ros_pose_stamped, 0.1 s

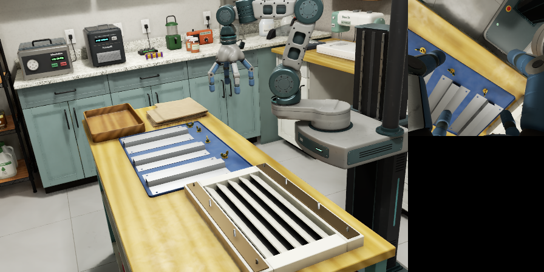R 338 -240 238, 0 1 -100, 18 98 1, 134, tips 0 -76 157, 77 0 158, 0 77 158, -77 0 158. Base. Camera 953 1156 650, -30 -88 -37, -93 36 -9
pose: {position: {x: 0.3381, y: -0.2398, z: 0.2376}, orientation: {x: -0.090, y: -0.996, z: -0.004, w: 0.001}}
gripper: {position: 0.1341}
thumb: {thumb_x: 0.0000, thumb_y: -0.0757, thumb_z: 0.1575}
index: {index_x: 0.0775, index_y: 0.0000, index_z: 0.1576}
middle: {middle_x: 0.0000, middle_y: 0.0774, middle_z: 0.1577}
ring: {ring_x: -0.0774, ring_y: 0.0000, ring_z: 0.1577}
base: {forward: 0.0000, left: 0.0000, turn_left: 0.000}

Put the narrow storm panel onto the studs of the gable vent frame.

pose: {position: {x: 0.3884, y: -0.2397, z: 0.2136}, orientation: {x: -0.138, y: -0.990, z: 0.000, w: -0.001}}
gripper: {position: 0.1150}
thumb: {thumb_x: 0.0000, thumb_y: -0.0637, thumb_z: 0.1575}
index: {index_x: 0.0664, index_y: 0.0000, index_z: 0.1576}
middle: {middle_x: 0.0000, middle_y: 0.0664, middle_z: 0.1577}
ring: {ring_x: -0.0664, ring_y: 0.0000, ring_z: 0.1577}
base: {forward: 0.0001, left: 0.0000, turn_left: 0.001}
